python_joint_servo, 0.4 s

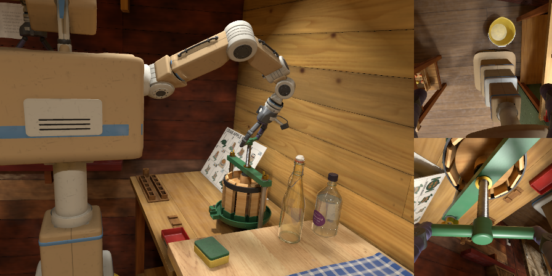R joints 47 140 -94 89 -45 60 -72, 7 -634 1162, 37 28 -88, -61 79 0, 110, tips 0 -64 147, 0 63 147. L joints 157 -9 -147 71 -48 83 -104, 391 123 1392, 0 0 -100, 0 -100 0, 126, tips 0 75 146, 0 -74 147. Torso joints 659. Base. Camera -1060 -62 1476, 91 -34 -25, -33 -94 6
right.servo_j([0.816, 2.439, -1.644, 1.545, -0.790, 1.039, -1.262])
right.gripper.move(0.110)
right.move_thumb(0.000, -0.064, 0.147)
right.move_index(0.000, 0.063, 0.147)
left.servo_j([2.738, -0.155, -2.565, 1.234, -0.839, 1.444, -1.818])
left.gripper.move(0.126)
left.move_thumb(0.000, 0.075, 0.146)
left.move_index(0.000, -0.074, 0.147)
torso.move(0.659)
base.move(0.000, 0.000, 0.000)

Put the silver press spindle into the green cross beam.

right.servo_j([0.815, 2.438, -1.644, 1.545, -0.791, 1.039, -1.262])
right.gripper.move(0.124)
right.move_thumb(0.000, -0.072, 0.146)
right.move_index(0.000, 0.071, 0.147)
